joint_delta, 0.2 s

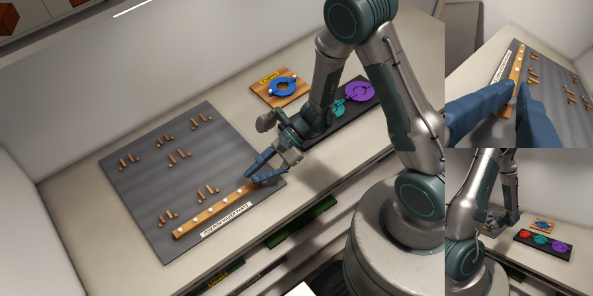R joints 0 35 139 97 60 -8, 415 212 71, 15 86 -49, 97 -5 22, 9. Torso joints 145. Base. Camera -142 602 1074, 54 -30 -78, -60 -79 -11

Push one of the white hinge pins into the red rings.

R540466507473499532497 B500500500
